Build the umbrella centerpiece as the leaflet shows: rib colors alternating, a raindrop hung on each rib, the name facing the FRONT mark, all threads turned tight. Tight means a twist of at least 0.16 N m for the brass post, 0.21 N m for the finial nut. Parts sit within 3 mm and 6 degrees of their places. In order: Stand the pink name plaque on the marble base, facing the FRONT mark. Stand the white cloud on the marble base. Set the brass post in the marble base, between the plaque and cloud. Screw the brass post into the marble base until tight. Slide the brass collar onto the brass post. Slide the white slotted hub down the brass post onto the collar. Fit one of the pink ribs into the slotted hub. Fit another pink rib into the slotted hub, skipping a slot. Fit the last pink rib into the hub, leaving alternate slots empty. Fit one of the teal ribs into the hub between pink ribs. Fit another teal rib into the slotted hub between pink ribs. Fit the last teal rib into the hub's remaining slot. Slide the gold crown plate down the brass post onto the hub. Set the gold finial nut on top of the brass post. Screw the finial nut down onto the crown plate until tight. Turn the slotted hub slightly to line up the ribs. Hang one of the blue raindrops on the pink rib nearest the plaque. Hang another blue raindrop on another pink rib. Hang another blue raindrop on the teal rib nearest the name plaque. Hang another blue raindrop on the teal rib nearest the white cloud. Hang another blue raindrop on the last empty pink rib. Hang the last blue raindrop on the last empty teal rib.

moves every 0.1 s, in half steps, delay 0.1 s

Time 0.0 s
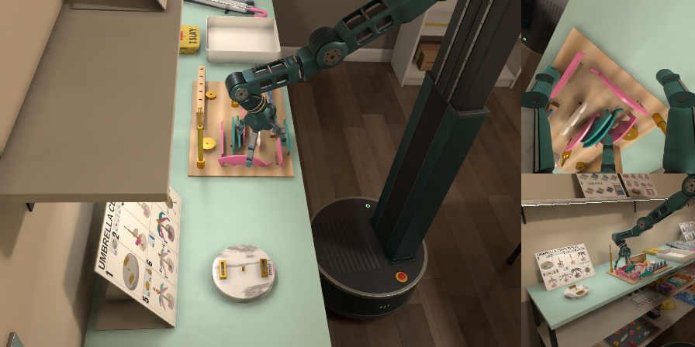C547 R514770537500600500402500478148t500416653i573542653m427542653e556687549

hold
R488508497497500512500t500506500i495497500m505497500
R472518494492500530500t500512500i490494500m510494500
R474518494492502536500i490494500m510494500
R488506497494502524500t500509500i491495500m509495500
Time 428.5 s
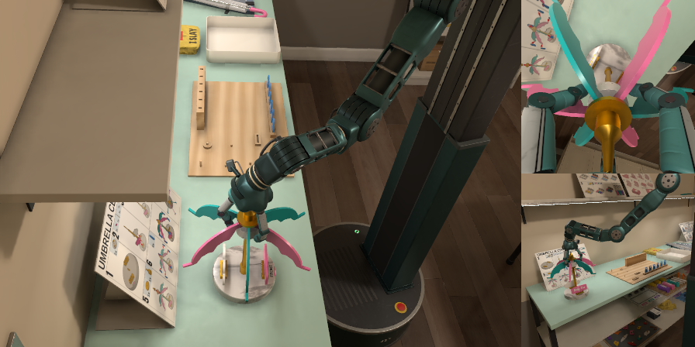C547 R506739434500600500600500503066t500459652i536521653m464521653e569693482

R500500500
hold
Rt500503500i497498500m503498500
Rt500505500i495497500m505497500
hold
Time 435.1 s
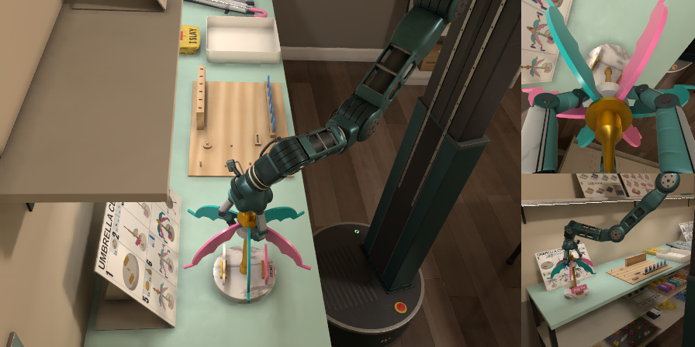C547 R506739434500600500600500501052t500466652i530517652m469518652e569692481

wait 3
R500496500500504500500
hold
hold
Rt500517494i477488490m523487490
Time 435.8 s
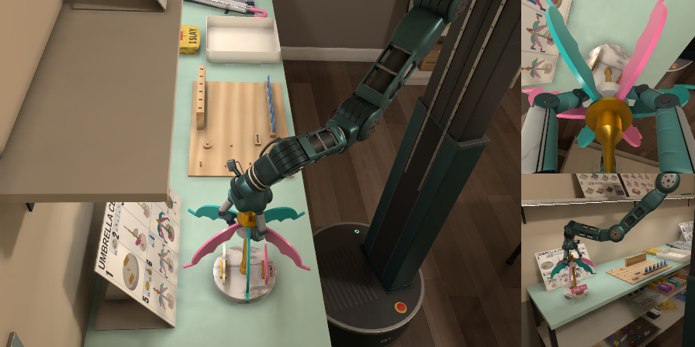C547 R506739434500600500600500500052t500466652i530517652m469518652e569692481

Rt500506499i492496498m508495498
Rt500499500i501500500m499500500
Rt500499500
Rt500498500i501501500m499501500
Rt500498500i501501500m498501500
Rt500496500i503502500m497502500
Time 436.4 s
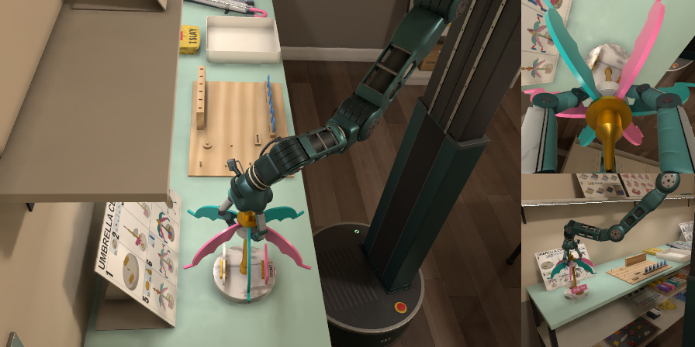C547 R506738434500600500600500499057t500464652i532519652m467519652e569692481

hold
hold
Rt500499500
Rt500499500
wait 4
R500502500
hold
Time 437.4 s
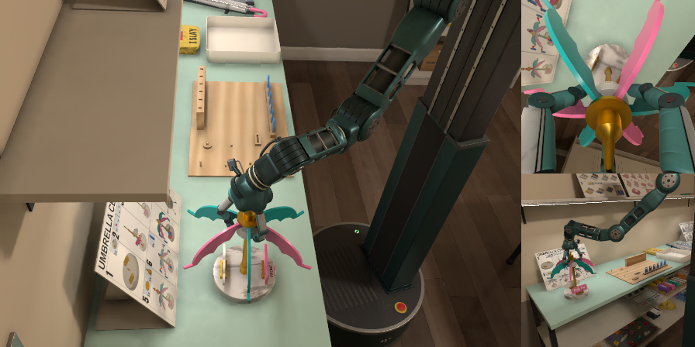C547 R506738434500600500600500499065t500459652i535520652m465520652e569692481

hold
hold
R500484502
R500466502
R500446500
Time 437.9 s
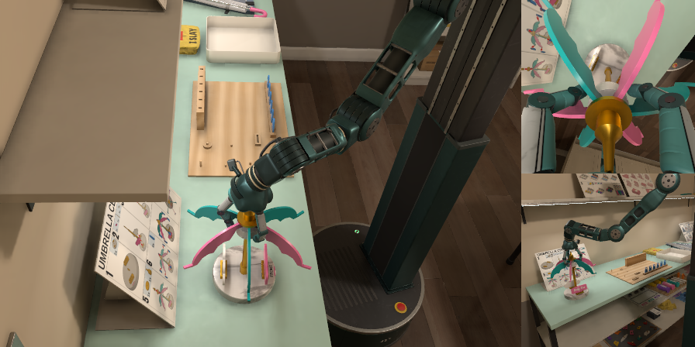C547 R506738434500600500600500499065t500459652i535520652m465520652e569692481

R500434500
R500420500
R500416500
R500428500
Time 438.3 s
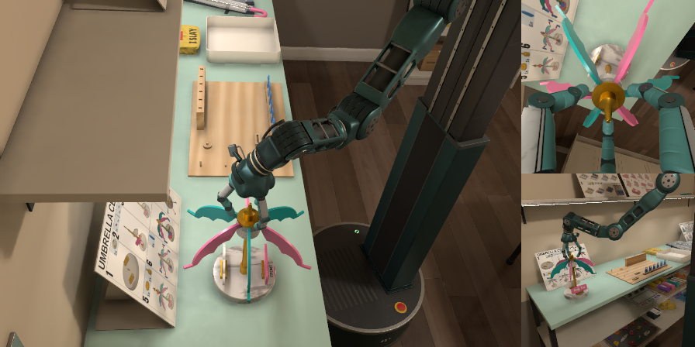C547 R506725434500600500600500499065t500459652i535520652m465520652e567689479

R502450500
R502474500
R500490500500500500500
hold
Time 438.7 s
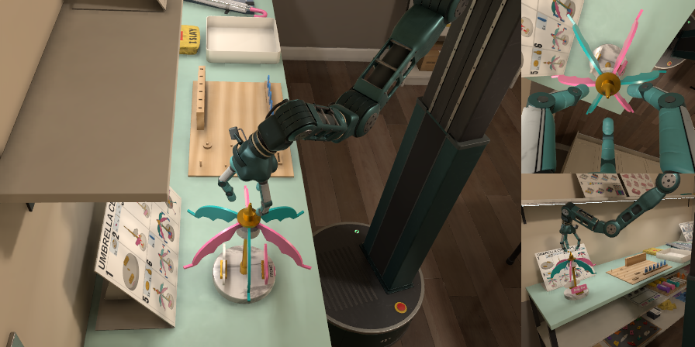C547 R507714434500600500600500499065t500459652i535520652m465520652e565685477

hold
R503496507493500507500t500502500i498499500m502499500
R505488519485502516500t500508500i493496500m507496500
R501478551475508526500t500503500i499499500m501499500
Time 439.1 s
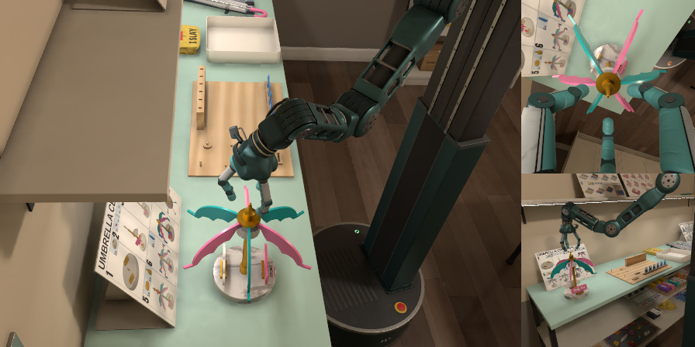C547 R506713434498600498600502499064t500459652i535520652m465520652e566686478

R496468582470512533500t500507499i491495498m509495498
R484468611472518532500t500501500i498499500m502499500
R472476623479522527500t500504500i496498500m504498500
R464486626486526522500t500503501i497498501m503499501
